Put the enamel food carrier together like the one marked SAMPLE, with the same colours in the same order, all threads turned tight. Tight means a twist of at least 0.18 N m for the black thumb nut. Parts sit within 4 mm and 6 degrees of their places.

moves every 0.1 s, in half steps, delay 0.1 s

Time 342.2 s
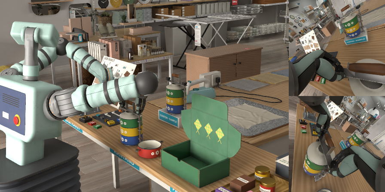C517 R488656707480598506528500596022t513521604i518556605m504555605e497595611 L467656736521598496479501402024t513481605i517444605m504445606e393581746

Rt501509498i500497499 Lt500494499i500501500m500501499
R496496499500502500500t500507498 L497496497500502500500t500493498
R496496499500516500500i500495499m500497499 L496498499500516500500t500494499i500501499m500502499
R496496499500534500500t500506499 L498498501498534500500t500493499i500504499m500505499
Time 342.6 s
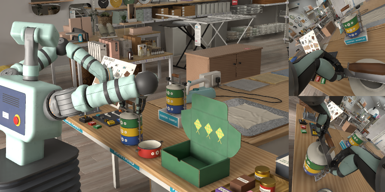C517 R488656707480598506529500596020t513523604i518556605m504555605e497595610 L467656736521598496478501402021t513479604i517446606m504445606e393581746

R494498499498550500500 L498496501498552500500t500493499i500506499
R494498499498564500500 L496498501500564500500t500492498i500506498
R496496499500570500500t502508499i499494499 L496498501500570500500t500491498m500505498
R496496499500570498500t503509498m500497499 L498498500500570500500t500490498i500506498m500505498
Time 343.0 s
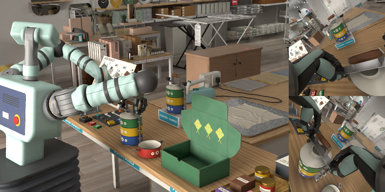C517 R488656707483598512561501579019t511523604i518556605m503554605e497594612 L467656736517598489444500417020t513479605i518446605m504446606e385586756

R496496499500572498500 L498498500498570500500t500489498i500507498m500506498
R496496499500572500500t503511497i500493498m500496499e495484567 L498498501498572500500
R494498499498570500500 L498498501500572500500t499489497
R494498499498570500500 L498498500500570500500
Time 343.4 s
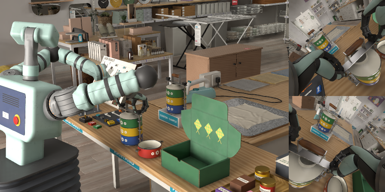C517 R488656707492598520593500536019t511523604i518555605m503554605e497592623 L467656736508598481409500458019t514478605i518446605m503447605e376594765

R496496501498560500500 L498498500499558498500
R496496501498548500500t503508498i499494498m500497499 L498498500499546498500t499491498i499506499m500504499
R498498500498532500500t501503500i500498500m500499500 L498498500500532500500t500496499i500502499m500501499
R498498500498516500500t500499500i500501500m500501500 L498498500500516500500t500501500i500499500m500499500
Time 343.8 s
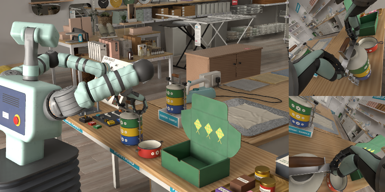C517 R488656707501598521600500491018t511523604i518555605m503554605e495589637 L467656736500598479400501502019t514478605i518446605m503447606e374602769

Ri500502500 L498498500500506500500t500501500i500499500m500499500
R498498500500502500500t501499500i500502500m500502500 Lt499502500i500498500m500498500
Rt501498500i500503500m500503500 Lt499502500i500498500m500497500
Rt501496500i500504500m500505500 Lt499505500i500495500m500494500
